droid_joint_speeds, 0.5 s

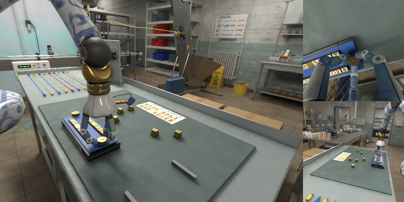R joints 11 48 -44 106 45 45 60, 390 -316 57, 0 -1 -100, -76 -65 1, 21, tips 0 -18 145, 18 2 145, -16 12 145. Torso joints 589. Base. Camera 223 -724 346, 61 71 -35, 76 -64 4

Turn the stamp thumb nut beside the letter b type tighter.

[-0.01, 0.00, -0.01, 0.00, 0.02, 0.01, 0.06, 0.96, 0.000, -0.001, 0.002, -0.002, 0.007, 0.000, -0.001, -0.002, 0.000, 0.000, 0.000, 0.000, 0.000]
